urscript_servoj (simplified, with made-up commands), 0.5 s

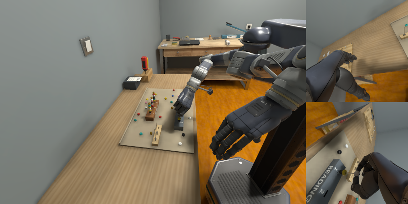R joints 67 68 -97 119 48 -50 -22, 479 -156 903, 53 -19 -83, 35 94 1, 4, tips 18 33 106, 19 60 108, 7 43 70, -10 41 62, -21 40 56. L joints -49 97 60 116 -75 -99 -63, 442 230 1088, 0 0 -100, -100 0 0, 96, tips 15 12 123, 21 -106 124, 4 -106 125, -13 -107 122, -28 -104 102. Torso joints 539. Base. Camera 669 457 1402, -9 -83 -55, -98 15 -8
right: servoj([1.1618, 1.1838, -1.6847, 2.0756, 0.8350, -0.8653, -0.3867])
right: rq_move(244)
right: set_thumb([0.018, 0.033, 0.106])
right: set_index([0.019, 0.060, 0.108])
right: set_middle([0.007, 0.043, 0.070])
right: set_ring([-0.010, 0.041, 0.062])
right: set_little([-0.021, 0.040, 0.056])
left: servoj([-0.8508, 1.6844, 1.0472, 2.0250, -1.3035, -1.7287, -1.0988])
left: rq_move(0)
left: set_thumb([0.015, 0.012, 0.123])
left: set_index([0.021, -0.106, 0.124])
left: set_middle([0.004, -0.106, 0.125])
left: set_ring([-0.013, -0.107, 0.122])
left: set_little([-0.028, -0.104, 0.102])
set_torso([0.539])
set_base([0.000, 0.000, 0.0000])

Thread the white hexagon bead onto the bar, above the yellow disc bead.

right: servoj([1.0704, 1.2765, -1.5737, 1.8570, 1.3796, -0.9663, -0.5448])
right: rq_move(248)
right: set_thumb([0.018, 0.033, 0.105])
right: set_index([0.019, 0.058, 0.107])
right: set_little([-0.021, 0.039, 0.056])
set_base([0.000, 0.000, 0.0001])
